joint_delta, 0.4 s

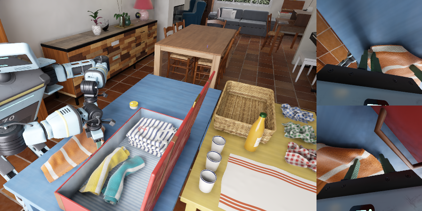R joints 123 -9 -92 61 92 -87 -165, 527 118 14, -4 3 -100, 82 -57 -5, 57. L joints 128 67 -95 137 88 -86 -59, 381 267 30, 3 -2 -100, 78 -62 4, 10. Torso joints 287. Base. Camera 1101 -428 740, -34 77 -54, 90 43 4

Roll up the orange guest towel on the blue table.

R497495499511497502515490 L500500500500500500499496 B500500500
